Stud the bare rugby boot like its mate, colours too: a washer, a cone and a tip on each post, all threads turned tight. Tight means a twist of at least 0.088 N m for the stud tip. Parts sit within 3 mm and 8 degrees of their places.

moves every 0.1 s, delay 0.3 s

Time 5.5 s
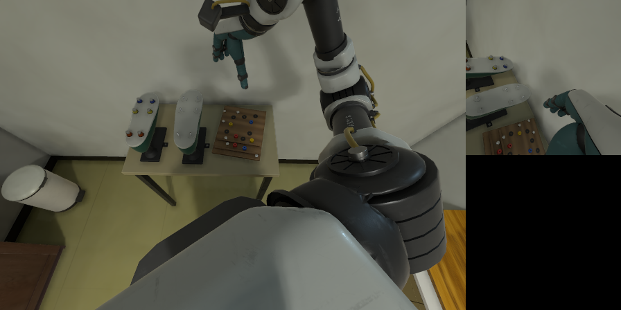C562 R497575351499600500445500584096t515488623i521606624m504606625r487607622l472604602e562583336 E467561

B507484536
B505489526
B503494514
hold
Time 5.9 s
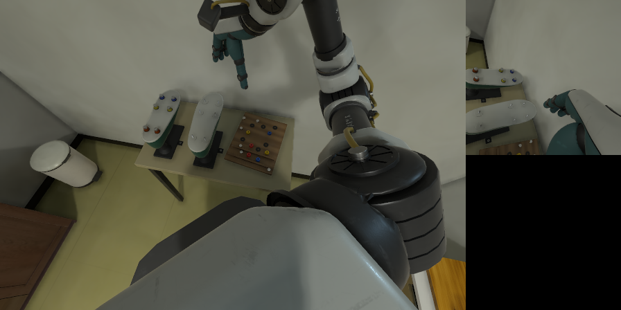C562 R497575351499600500445500584096t515488623i521606624m504606625r487607622l472604602e563583334 E467561

hold
hold
hold
hold
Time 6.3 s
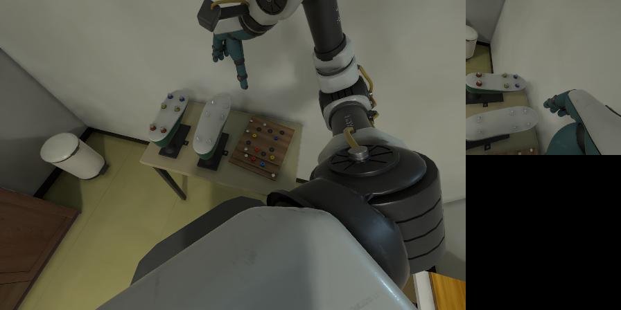C562 R497575351499600500445499584096t515488623i521606624m504606625r487607622l472604602e564583333 E467561

hold
hold
hold
hold
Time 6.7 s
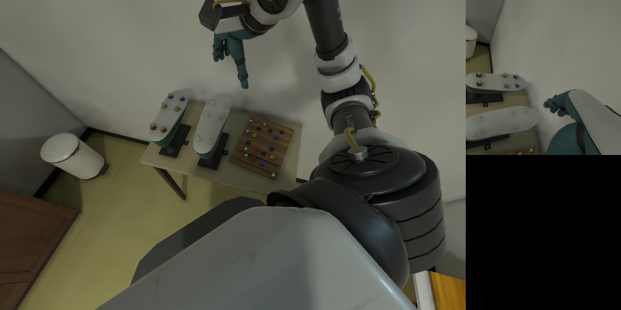C562 R497575352499600500445500584096t515488623i521606624m504606625r487607622l472604602e565583333 E467561

hold
R498499498499500501500
R496500497498501502500
R494501496497501504500
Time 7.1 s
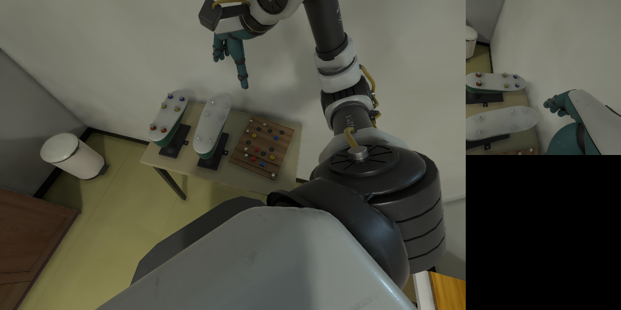C562 R497575351499600500445500584096t515488623i521606624m504606625r487607622l472604602e565583333 E467561

R492502494496501505500
R490503492494502507500
R487504490492502509500
R486505489490503511500
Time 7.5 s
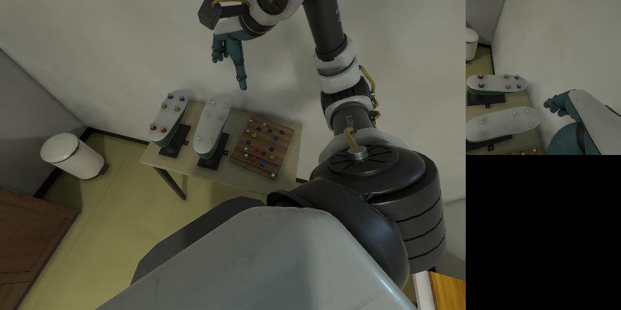C562 R496575350496600497446500584096t515488623i521606624m504606625r487607622l472604602e565584333 E467561

R485505487488504512500
R484504485486505513500
R482503483483505514500
R481501481480506515500
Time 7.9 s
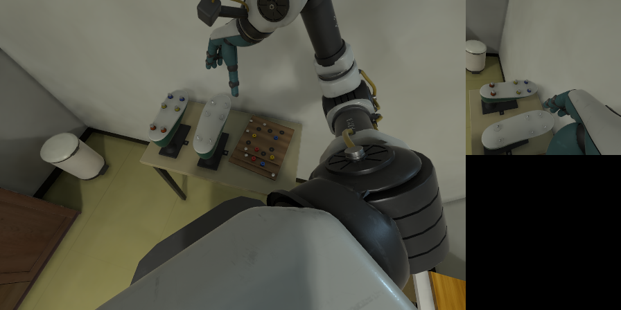C562 R490578346481597484449504586096t515488623i521606624m504606625r487607622l472604602e568585330 E467561

R480500480477508516500
R480498480474509517500
R482495480472510518500
R483492481469512517500
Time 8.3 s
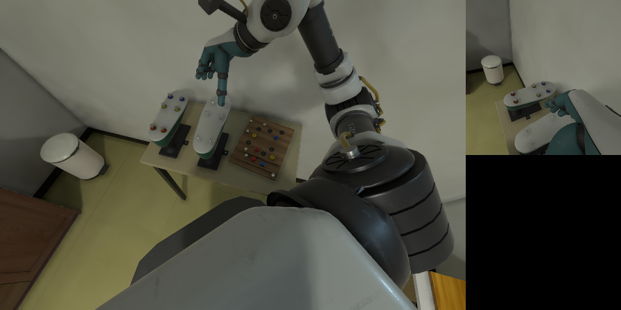C562 R482579338460583462455518587096t515488623i521606624m504606625r487607622l472604602e570589327 E467561

R484489483465513517500
R485487486461514517500
R487485491458515516500
R489483496455516515500
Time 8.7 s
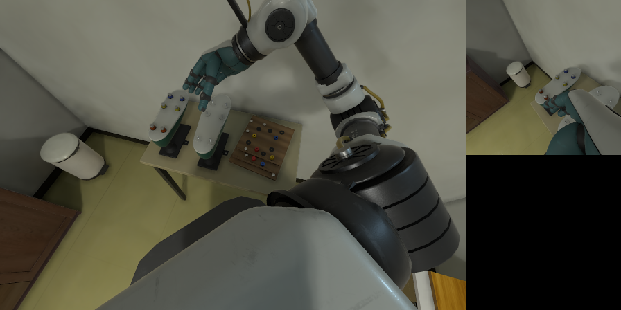C562 R475575330436550442461544581096t515488623i521606624m504606625r487607622l472604602e574592323 E467561

R491482502452517514500
R494483509450518513500
R497486516448518512500
R500490523445519511500
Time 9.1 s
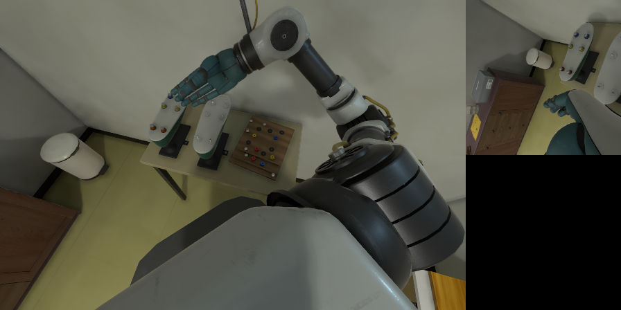C562 R470568328419504442463574556096t515488623i521606624m504606625r487607622l472604602e579594317 E467561

R503495529443519511500
R507501534442519511500
R510508539441519511500
R513516542440520510500
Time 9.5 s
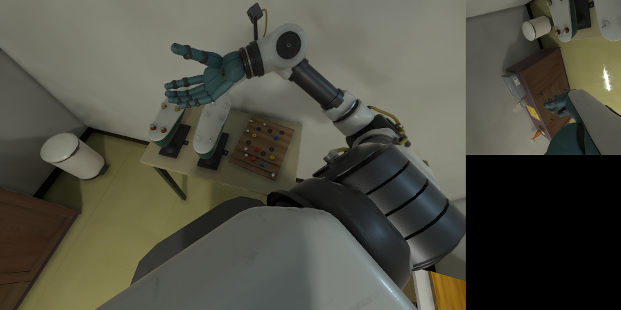C562 R470561338412455486456589496096t515488623i521606624m504606625r487607622l472604602e585594311 E467561

R516524543440520510500
R520533542441521511500
R523540540442522512500
R526547537443523512500
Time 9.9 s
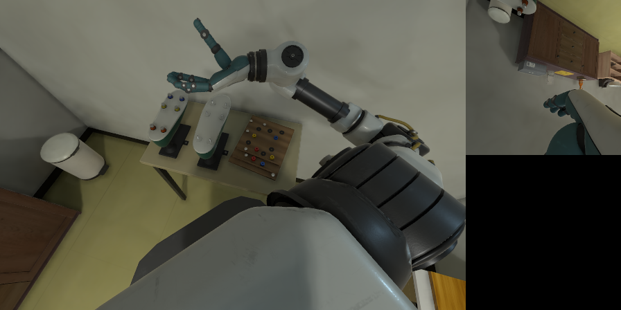C562 R475566355421455541439563451096t515488623i521606624m504606625r487607622l472604602e591593305 E467561

R529551532445523512500
R532555526447524512500
R534558521449526511500
R535560515452527511500
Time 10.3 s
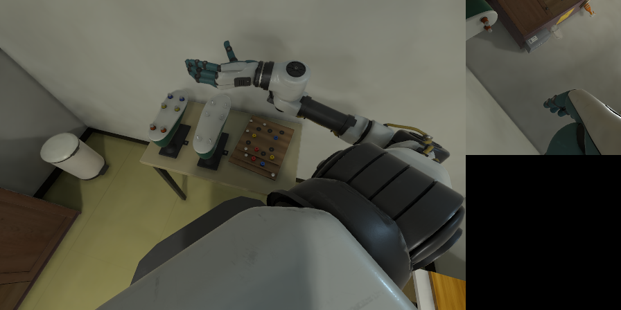C562 R487585372445496583417506445096t515488623i521606624m504606625r487607622l472604602e596591299 E467561

R536559509456527511500
R537558503459528510500
R538556498461528509500
R538553493465528508500
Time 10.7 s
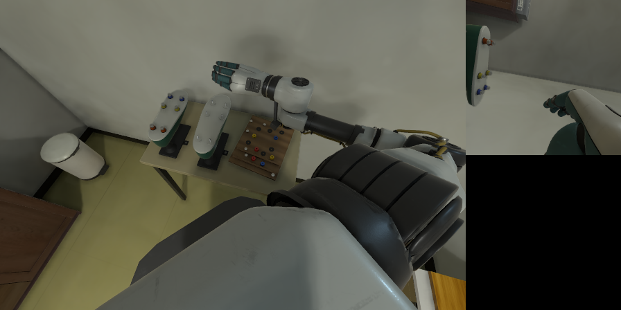C562 R502610380471550582407466488096t515488623i521606624m504606625r487607622l472604602e600589294 E467561

R537549490468528507500
R535545487471527506500
R533540486474525504500
R531535484478524503500
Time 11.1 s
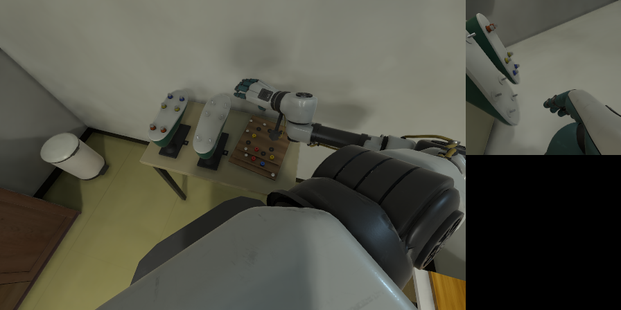C562 R521637377491586550420464548096t515488623i521606624m504606625r487607622l472604602e603585291 E467561

R529531484481522502500
R526527484484520501500
R523523485486517501500
R520518486488515500500
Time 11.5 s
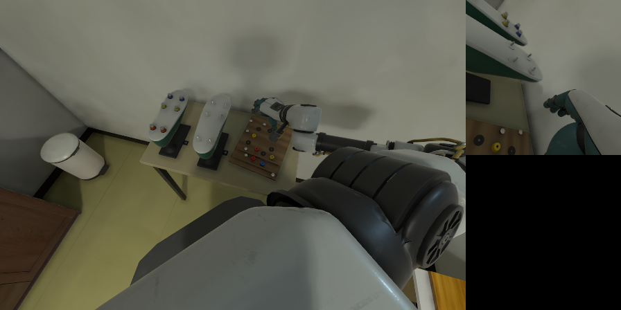C562 R534652370498598522444481581096t515488623i521606624m504606625r487607622l472604602e604583289 E467561

R516514489490512500500
R512510491493510500500
R508507493495507500500
R504503496497504499500
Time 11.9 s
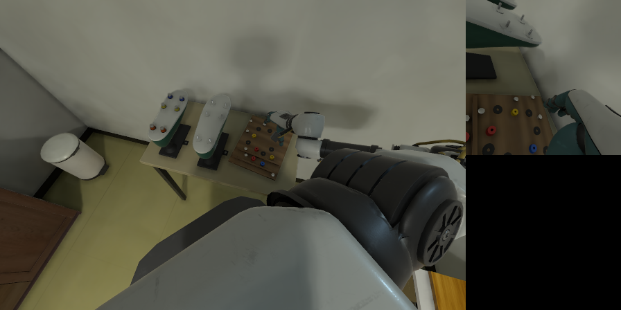C562 R542660364499600506461494592096t515488623i521606624m504606625r487607622l472604602e606581288 E467561

hold
R499499500
hold
hold
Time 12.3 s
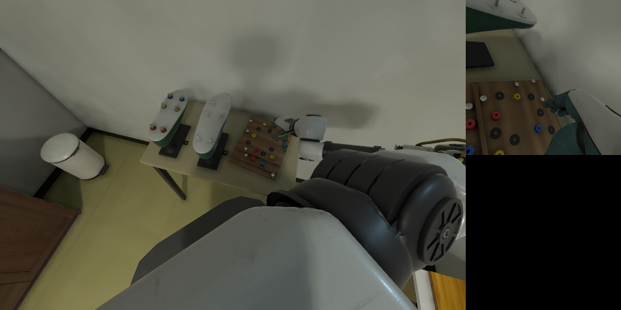C562 R546663362500600500470500595096t515488623i521606624m504606625r487607622l472604602e606581288 E467561

hold
hold
R497498500
hold
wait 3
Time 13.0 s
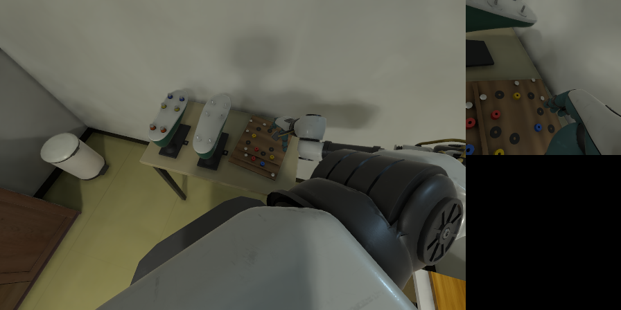C562 R545663362500600500469500595096t515488623i521606624m504606625r487607622l472604602e606581288 E467561

Ri499500500m500493500r500499500
Ri497500500m500467494r500480501l501492504
Ri495500500m501445473r501448487l503463506
Ri495500500m502450457r502438457l507439486
Rm502474462r502460447l506448460
Rl504475456
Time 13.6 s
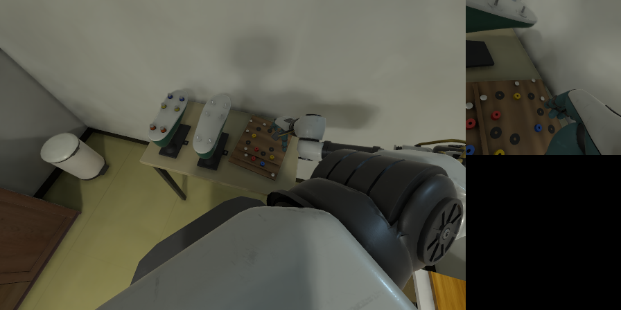C562 R545663362500600500469500595085t515488623i518605624m504570617r488580621l473590608e606581288 E467561

Rm500498493r501499488l500497471
Rm500499494r500500498l500500492
Rr500500498l501500498
Rr500501497l501500498
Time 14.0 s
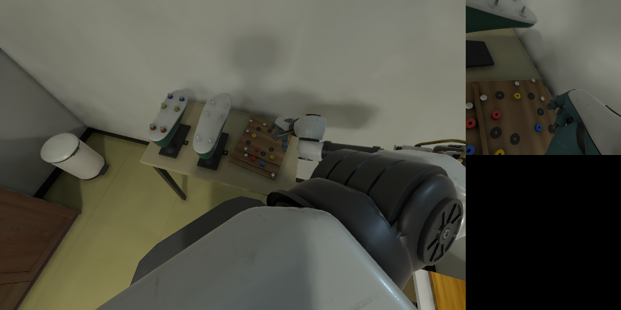C562 R545663362500600500469500595072t515488623i515605624m506543578r490540569l478539562e606581288 E467561

Rr500500498l500500498
Rr500500499l500500499
Rr500500499
hold
hold
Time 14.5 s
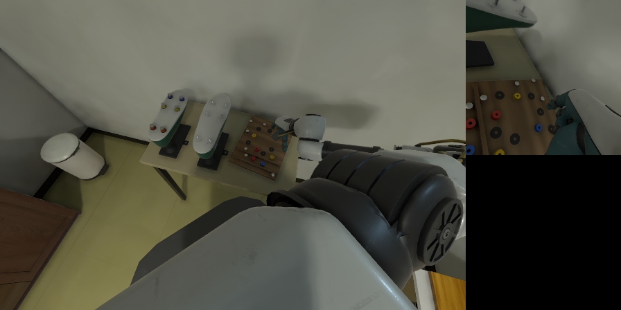C562 R545663362500600500469500595071t515488623i515605624m506543574r490540566l479539560e606581288 E467561

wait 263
R499502501500499500500t500503501i500494501
R499506502500498500500t500512501i500483498
R498509502500498500500i500484497
R498509502500498500500t500511500i500485488
R498510502500498500500t500509496i501487485
R499510503500498500500t500511489i501489488
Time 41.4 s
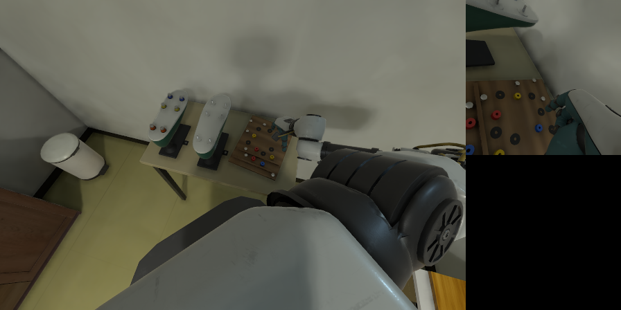C562 R545665362500600500468500595057t515496625i515592624m506543574r490540566l479539560e604587284 E467561

R498512503500498500500t501512483i502490494
R498514503500497500500t500510486i500498499
R498515503t501510492i501496500
R498515503501498500500t499502500i500496499l500501499
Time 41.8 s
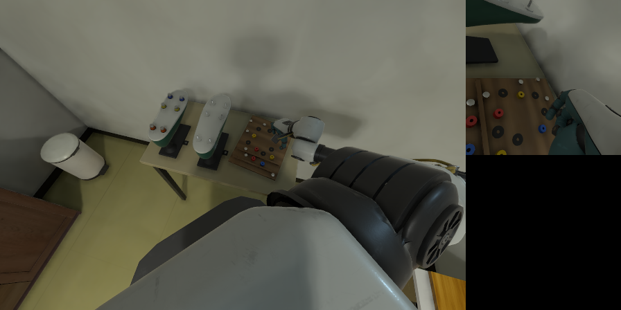C562 R545670364500600500465500594031t516512614i516574608m506543574r490540566l479539560e600595280 E467561

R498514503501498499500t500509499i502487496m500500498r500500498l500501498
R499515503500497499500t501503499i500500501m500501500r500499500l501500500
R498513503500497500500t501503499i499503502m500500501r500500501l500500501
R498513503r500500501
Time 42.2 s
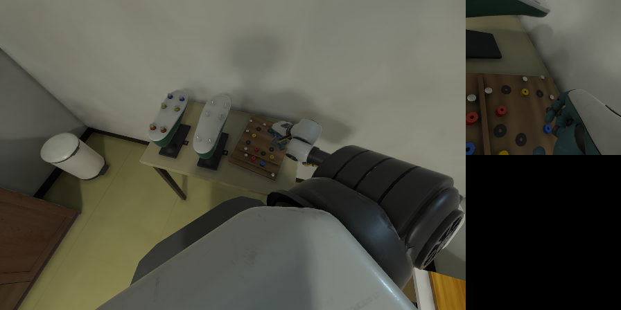C562 R545676365500600500462500592019t516521608i517567606m506543574r490540566l479539559e595603277 E467561

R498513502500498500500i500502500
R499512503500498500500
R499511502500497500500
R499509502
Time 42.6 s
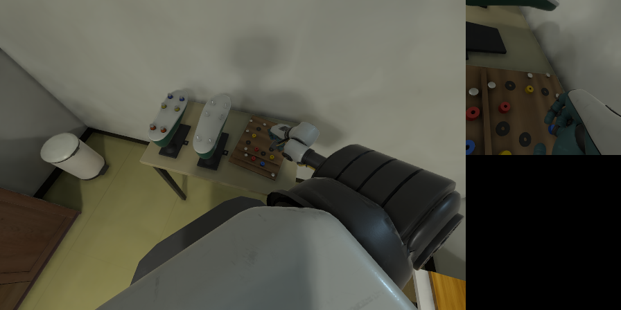C562 R545682366500600500459500591018t517524606i517570608m506543574r490540566l478539560e590608276 E467561

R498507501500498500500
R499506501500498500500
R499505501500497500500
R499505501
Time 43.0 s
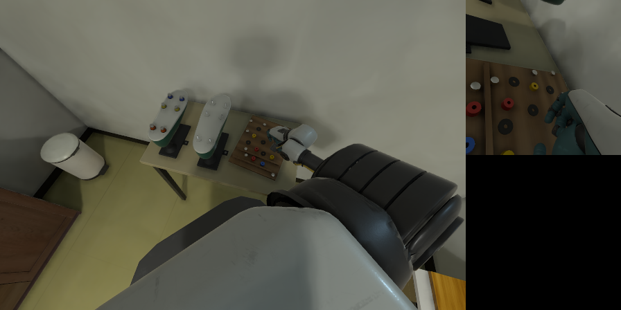C562 R545686366500600500456500590018t517524606i517570608m506543574r490540566l478539560e587611276 E467561

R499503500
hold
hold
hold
